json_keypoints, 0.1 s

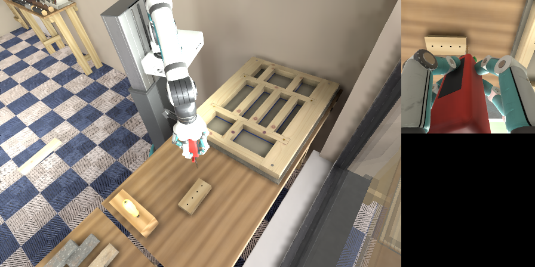R 397 -475 246, 0 -1 -100, 93 37 0, 39, tips 0 -31 146, 23 -5 145, 10 22 146, -19 19 146, -28 -13 147. Base. Camera 665 -884 900, -32 55 -77, 92 37 -11
{"arm": {"points": [395.9, -473.6, 365.7, 369.3, -485.8, 245.7, 423.7, -463.8, 245.7], "thumb": [0.0, -30.8, 146.2], "index": [23.0, -5.0, 144.8], "middle": [10.1, 21.9, 146.0], "ring": [-19.5, 18.9, 145.9], "little": [-27.8, -13.2, 146.7]}, "base": [0.0, 0.0, 0.000]}

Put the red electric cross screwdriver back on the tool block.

{"arm": {"points": [359.7, -510.6, 366.8, 337.7, -518.0, 247.0, 380.5, -506.8, 246.6], "thumb": [0.0, -1.7, 130.2], "index": [-6.1, -7.1, 127.9], "middle": [8.8, 1.0, 137.0], "ring": [-9.1, -4.4, 131.8], "little": [7.1, -3.4, 124.8]}, "base": [-0.2, -0.1, 0.000]}
